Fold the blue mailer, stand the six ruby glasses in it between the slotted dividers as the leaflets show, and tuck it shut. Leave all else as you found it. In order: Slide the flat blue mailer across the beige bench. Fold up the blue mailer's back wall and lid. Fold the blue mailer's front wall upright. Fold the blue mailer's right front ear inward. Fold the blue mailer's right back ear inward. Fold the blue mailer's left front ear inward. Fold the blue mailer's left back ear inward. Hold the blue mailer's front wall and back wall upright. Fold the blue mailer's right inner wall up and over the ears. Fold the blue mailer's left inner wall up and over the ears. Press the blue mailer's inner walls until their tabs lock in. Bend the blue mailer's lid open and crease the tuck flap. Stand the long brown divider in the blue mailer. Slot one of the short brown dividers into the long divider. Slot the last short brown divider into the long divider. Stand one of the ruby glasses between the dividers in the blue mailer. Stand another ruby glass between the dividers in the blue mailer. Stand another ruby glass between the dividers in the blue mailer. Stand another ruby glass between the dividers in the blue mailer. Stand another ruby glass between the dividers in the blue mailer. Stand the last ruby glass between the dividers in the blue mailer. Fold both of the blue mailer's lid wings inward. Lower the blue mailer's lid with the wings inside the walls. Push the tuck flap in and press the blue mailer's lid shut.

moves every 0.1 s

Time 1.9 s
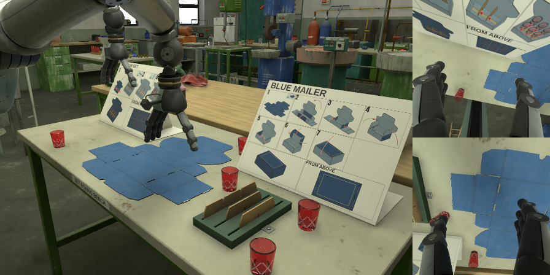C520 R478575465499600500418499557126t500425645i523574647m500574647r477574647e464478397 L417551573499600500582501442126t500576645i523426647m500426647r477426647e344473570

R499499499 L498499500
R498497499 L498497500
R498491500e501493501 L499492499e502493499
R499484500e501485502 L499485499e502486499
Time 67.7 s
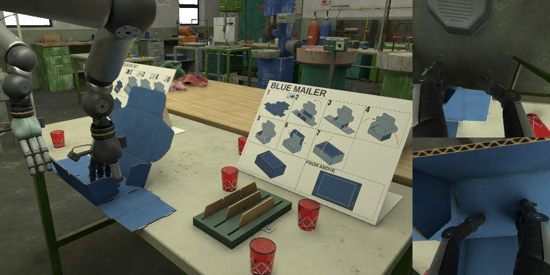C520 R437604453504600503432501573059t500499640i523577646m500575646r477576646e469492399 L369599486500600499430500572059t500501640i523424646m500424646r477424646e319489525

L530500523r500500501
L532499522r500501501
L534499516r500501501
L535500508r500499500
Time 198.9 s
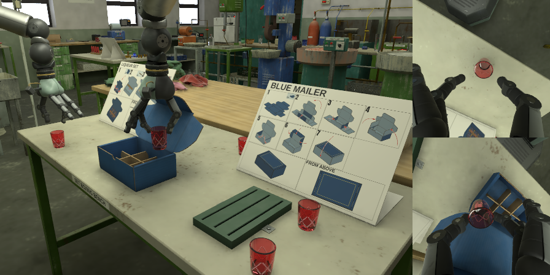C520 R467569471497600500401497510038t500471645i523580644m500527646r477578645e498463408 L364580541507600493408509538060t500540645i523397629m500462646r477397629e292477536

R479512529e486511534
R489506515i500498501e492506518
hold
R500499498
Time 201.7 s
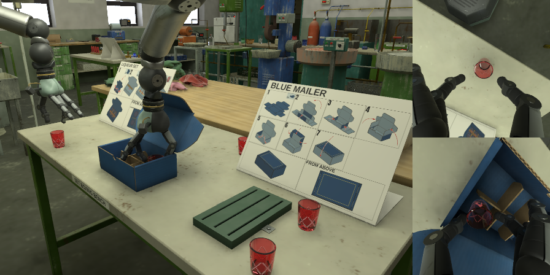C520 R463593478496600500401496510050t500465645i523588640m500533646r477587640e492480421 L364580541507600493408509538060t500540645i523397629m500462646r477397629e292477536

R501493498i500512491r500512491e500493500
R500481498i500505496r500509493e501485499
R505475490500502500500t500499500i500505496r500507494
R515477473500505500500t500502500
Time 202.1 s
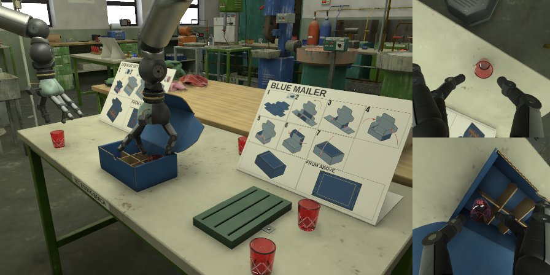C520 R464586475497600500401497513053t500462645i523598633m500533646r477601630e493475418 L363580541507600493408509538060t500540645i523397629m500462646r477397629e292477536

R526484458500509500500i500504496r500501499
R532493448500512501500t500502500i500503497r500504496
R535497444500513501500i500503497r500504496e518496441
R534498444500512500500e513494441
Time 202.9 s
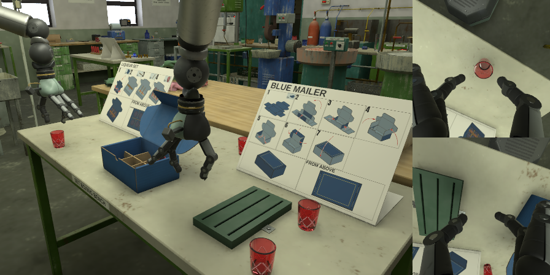C520 R494582429497600502412496547052t500464645i523599632m500533646r477600632e504472367 L364580541507600493408509538060t500540645i523397629m500462646r477397629e292478536

R535498443500513500500i500504496 Le503496502
R534499444499513500500
R535498444499512500500
R533499444500512500500
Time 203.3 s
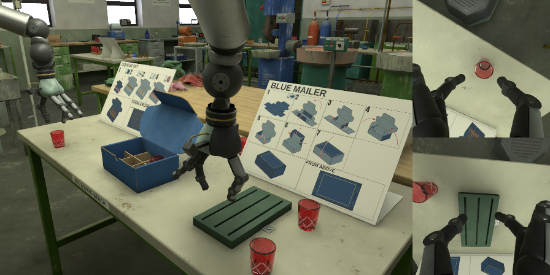C520 R510581404496600503423496563051t500464645i523599632m500533646r477599632e498474342 L364580541507600493408509538060t500540645i523397629m500462646r477397629e293477536

R534498445500513499500
R534498444499513499500
R531498449499511500500
R525499458500509500500
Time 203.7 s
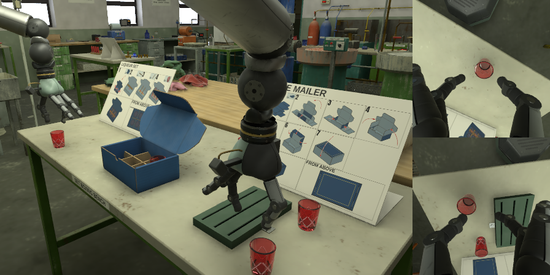C520 R523581384497600503434496575051t500464645i523599632m500533646r477599632e489477325 L364580541507600493408509538060t500540645i523397629m500462646r477397629e293477536

R516499473500506500500
R507499489
R501499499499501499500
hold
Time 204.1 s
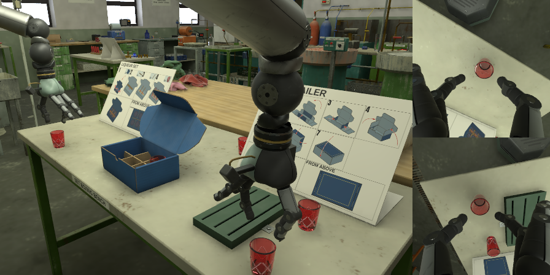C520 R527581377498600503438496579051t500464645i523599632m500533646r477599632e487478323 L364580541507600493408509538060t500540645i523397629m500462646r477397629e293477536

R498499500
R499503499t500497500m500504500
R500510499500502500500t500496500m500505500
R501518500500503500500
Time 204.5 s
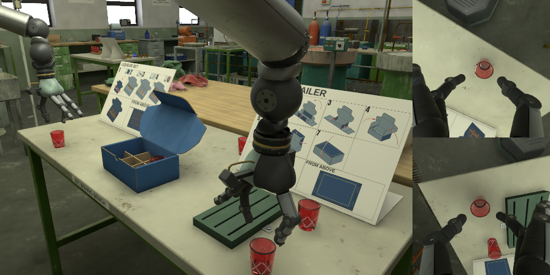C520 R527584377498600503440496580057t500462645i523599632m500537646r477599632e487478323 L364580541507600493408509538060t500540645i523397629m500462646r477397629e293477536

R501523500500503499500
R500523500
R499518499
R499510499
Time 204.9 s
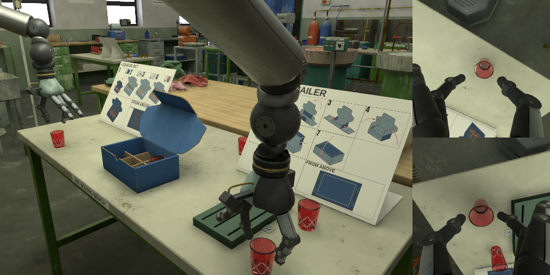C520 R528593377498600502441497581060t500461645i523599632m500538646r477599632e490479327 L364580541507600493408509538060t500540645i523397629m500462646r477397629e293477536

R499503500
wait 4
R499499500
hold
hold
R498499500t500503500i500503497m500497500r500503497
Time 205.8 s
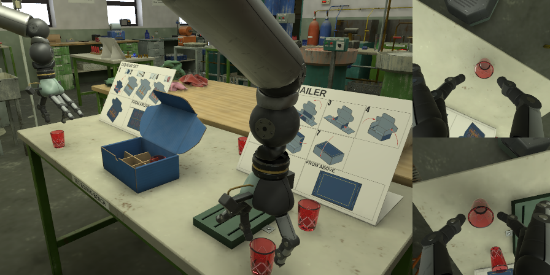C520 R528594377498600503441497581060t500461645i523599632m500538646r477599632e490479327 L364580541507600493408509538060t500540645i523397629m500462646r477397629e293477536

Rt500505500m500495500
hold
Rt500505500m500495500
Rt500505500m500495500
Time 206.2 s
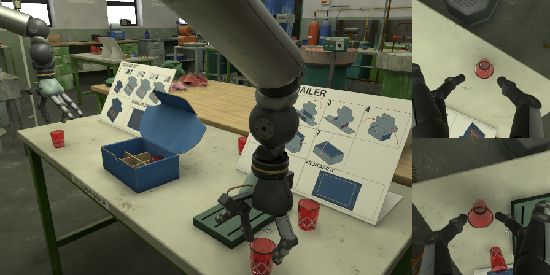C520 R527594377498600503441497581050t500465645i523599633m500533646r477599633e490479327 L364580541507600493408509538060t500540645i523397629m500462646r477397629e293477536

Rt500505500m500495500
Rt500505500m500495500
Rt500505500m500495500
Rt500502499m500496499
Rt500506499i500502499m500490498r500501499
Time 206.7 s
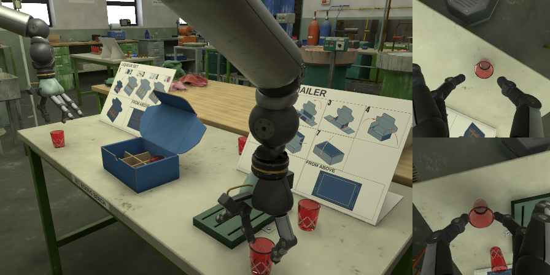C520 R527594377498600503441497581043t500469645i523599633m500530647r477599633e490479327 L364580541507600493408509538060t500540645i523397629m500462646r477397629e293477536

Rt500509498i500498502m500485496r500498502
Ri500495504r500495504
R498493501500501500500t500511497i500493505m500485496r500494504
R496481503i500493505r500494504
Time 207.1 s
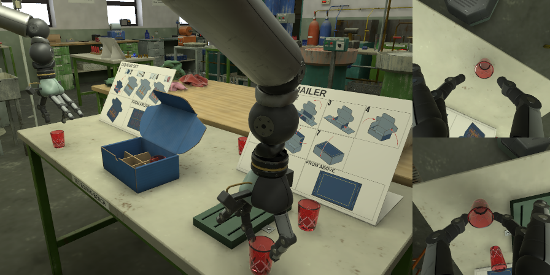C520 R527593377498600503442497581041t500469645i523595636m500528646r477594637e490479327 L364580541507600493408509538060t500540645i523397629m500462646r477397629e293477536

R489471513500503500500i500494504r500495503
R477464527500507500500i500493504m500485496r500493504
R468462537500509500500
R465462541500509500500t500510498i500494503r500493504
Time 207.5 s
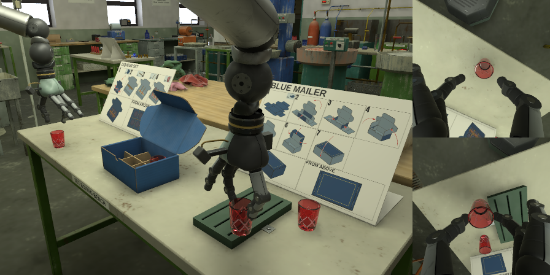C520 R517577390499600503451497587041t500470645i523586641m500528646r477585642e489477325 L364580541507600493408509538060t500540645i523397629m500462646r477397629e293477536

R465465542500509501500i500494503r500494503
R464469543500510501500i500494503
R462477545500510501500e518487534
R460485547500510501500i500496502r500497501
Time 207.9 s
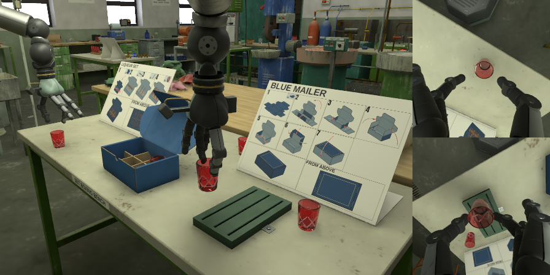C520 R501565409499600503464497593041t500470645i523580644m500528646r477580644e495473335 L364580541507600493408509538060t500540645i523397629m500462646r477397629e293477536

R460492548500510500500
R458497549500510501500
R458500549501510501500e515486563
R458501548501510500500e511485566
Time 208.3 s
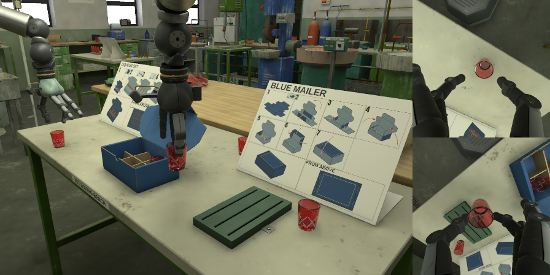C520 R483564431500600503478497598041t500470645i523578645m500528646r477578645e503468359 L364580541507600493408509538060t500540645i523397629m500462646r477397629e293477536

R459502548500510500500e506493570
R460506547500510501500e500501569
R459510549501510501500e494505570
R460511547501509500500e490509565
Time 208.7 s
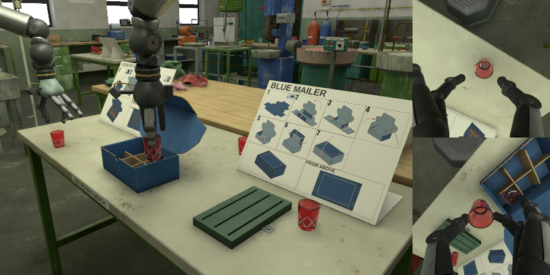C520 R465568452500600503493497600041t500470645i523578645m500528646r477578645e503467390 L364580541507600493408509538060t500540645i523397629m500462646r477397629e293477536

R464510542501509500500e486511558
R470509535501507500500e486509546
R481506522501505500500e490506528
R492502508
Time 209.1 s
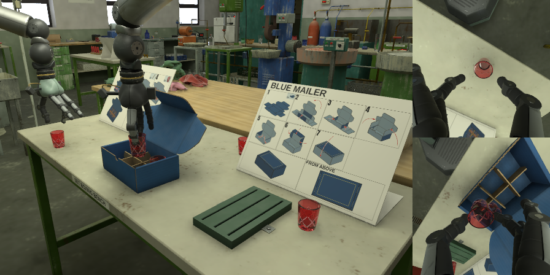C520 R454572466501600503502497600041t500470645i523578645m500528646r477578645e497471411 L363580541507600493408509538060t500540645i523397629m500462646r477397629e292477536

R498500500
hold
hold
hold
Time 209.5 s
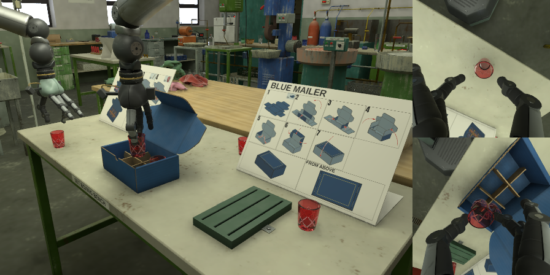C520 R454572466500600503502496600041t500470645i523578645m500528646r477578645e497471411 L364580541507600493408509538060t500540645i523397629m500462646r477397629e292477536

hold
R501499498
hold
hold
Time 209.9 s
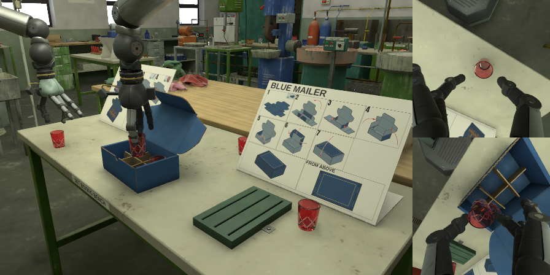C520 R454572466500600504502496600041t500470645i523578645m500528646r477578645e497471411 L364580541507600493408509538060t500540645i523397629m500462646r477397629e292477536

hold
hold
R501507497
R501517496
R501527497
